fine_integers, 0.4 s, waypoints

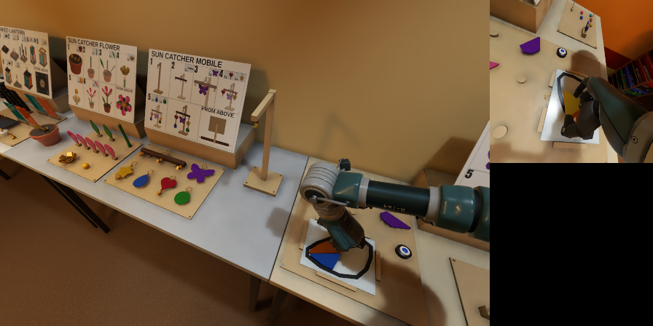R 467 -93 36, 20 8 -98, -28 -95 -14, 25, tips 16 19 106, 16 74 107, 6 44 65, -10 42 58, -22 41 52. Base. Camera 129 31 570, 65 28 -70, 40 -92 0
46726,-9294,3608,-29821,4435,-2840,2507,1600,1916,10646,1635,7449,10726,627,4398,6491,-1040,4166,5760,-2174,4099,5199,0,0,0

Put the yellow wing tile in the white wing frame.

42128,-11698,3083,-26057,16100,-4433,1090,1618,2275,10569,1649,7131,10651,625,4399,6481,-1059,4184,5748,-2124,4060,5213,-4,16,-4
